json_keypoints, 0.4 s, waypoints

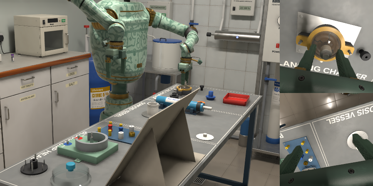R 308 -479 225, 0 0 -100, 0 100 0, 110. L 394 134 78, -1 0 -100, 5 -100 0, 44. Base. Camera 1318 -1931 601, -50 83 -26, 85 52 3
{"right": {"points": [308.2, -479.3, 344.6, 308.0, -544.2, 224.6, 308.2, -414.2, 224.6]}, "left": {"points": [395.0, 134.4, 197.8, 395.6, 102.0, 77.9, 392.2, 166.1, 77.8]}, "base": [0.0, 0.0, 0.000]}

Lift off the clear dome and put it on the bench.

{"right": {"points": [308.1, -479.4, 344.6, 308.0, -544.3, 224.5, 308.2, -414.3, 224.6]}, "left": {"points": [393.8, 135.7, 198.9, 393.6, 118.3, 79.0, 391.8, 152.4, 78.9]}}
